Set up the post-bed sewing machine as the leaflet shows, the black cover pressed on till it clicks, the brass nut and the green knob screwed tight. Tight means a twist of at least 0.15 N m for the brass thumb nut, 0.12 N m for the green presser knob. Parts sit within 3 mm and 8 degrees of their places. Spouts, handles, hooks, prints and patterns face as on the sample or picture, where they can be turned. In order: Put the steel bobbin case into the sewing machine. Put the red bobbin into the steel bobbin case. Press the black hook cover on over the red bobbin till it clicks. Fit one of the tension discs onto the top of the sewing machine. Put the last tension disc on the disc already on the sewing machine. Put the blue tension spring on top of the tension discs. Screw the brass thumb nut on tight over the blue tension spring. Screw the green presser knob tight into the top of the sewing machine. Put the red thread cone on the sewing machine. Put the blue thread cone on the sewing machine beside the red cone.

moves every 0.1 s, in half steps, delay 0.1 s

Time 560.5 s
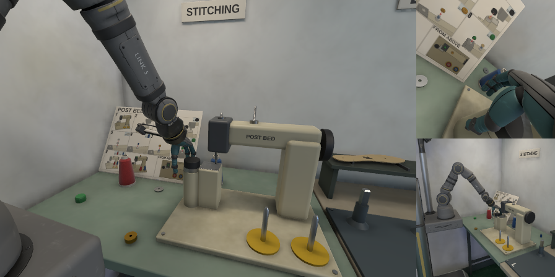C515 R481560387498600502548499588055t513505604i520573606m505573606e449455315

hold
hold
Rt500498500i499503500m500496499
Rt500494500i497508500m499484491
Rt500488500i495513499m499468475
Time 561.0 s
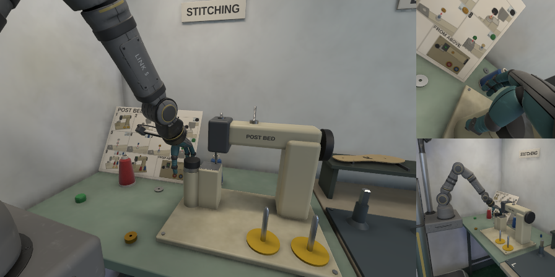C515 R481560387498600502548499588056t513504604i519576606m505568604e449455315

Rt500486499i494513498m500469462
Rm501480467
Ri498504499m500494483
Ri499501500m501498494
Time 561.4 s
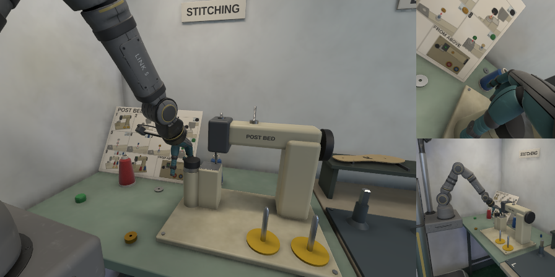C515 R481560387498600502548499588060t513490604i513589604m505537566e449455315

Rm500500496
R500498502
R495494505m500500498
R486492511t500502501i500498501
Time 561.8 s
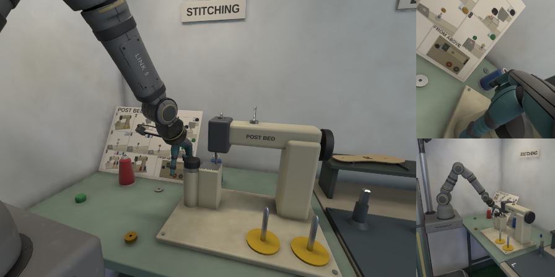C515 R481560387498600502548499588060t513490603i513589604m505537562e449455315

R474506521500500502500t500507501i499493501
R462526532t500510498i499489496
R450552541501500504500t500512494i500488493
R439570547503500505500i500488486
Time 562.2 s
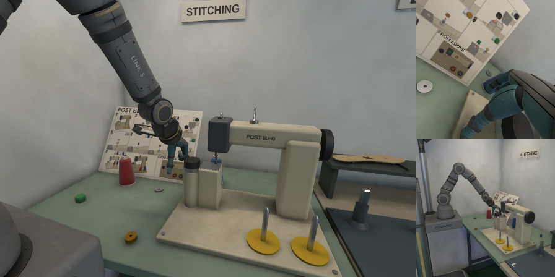C515 R476563392497600502548500588046t512498602i512577602m505537563e446457320

R434582549504498507500i501490489
R429588548504498509500t497498492i500497494
R432584549505496511500t499496490i501497498e521560563
R435578546507496511500t499499487i500499500
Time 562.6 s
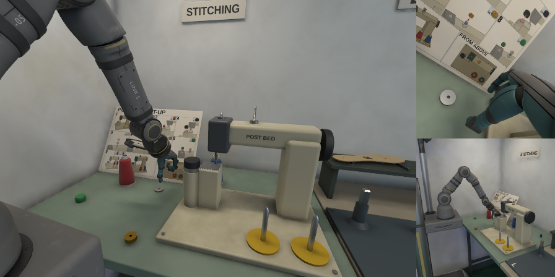C515 R464577400492600504547500588033t513507599i513568592m505537563e447465332

R451568536506496509500t499501493
R469558524t500504495
R486538511t500504497
R497520503500500502500t500502500i500497499
